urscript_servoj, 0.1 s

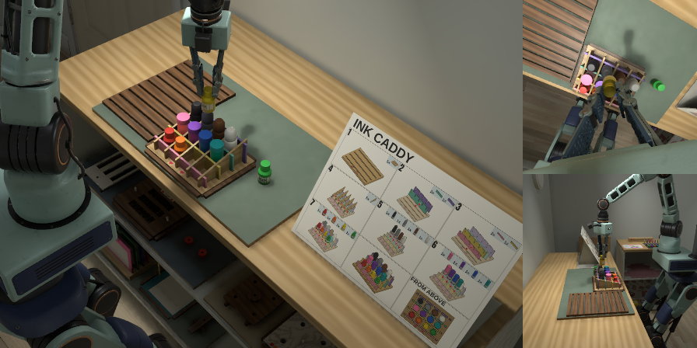R joints -42 21 -41 111 18 52 -48, 465 61 1010, 2 1 -100, 64 -77 1, 21. Torso joints 370. Base. Camera -274 -828 1910, 51 48 -71, 72 -69 5
servoj([-0.7377, 0.3703, -0.7212, 1.9453, 0.3178, 0.9151, -0.8377])
rq_move(215)
set_torso([0.370])
set_base([0.000, 0.000, 0.0000])

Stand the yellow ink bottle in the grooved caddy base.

servoj([-0.7952, 0.2305, -0.7627, 2.0907, 0.2111, 0.8825, -0.7839])
rq_move(255)
